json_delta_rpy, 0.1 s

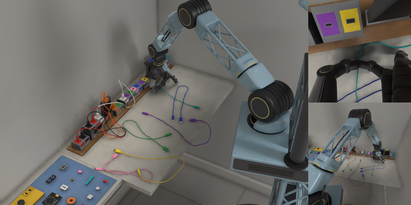R 658 -508 833, 1 -10 -99, -47 -88 8, 0, tips 0 -11 157, 30 108 170, 0 6 160, -30 109 169. Base. Camera 116 1435 2290, 22 -76 -61, -96 -27 -2

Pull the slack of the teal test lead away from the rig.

{"arm": {"position": {"x": -4.1, "y": -1.0, "z": 10.5}, "ring": {"ring_x": 0.0, "ring_y": -2.8, "ring_z": 1.7}}}
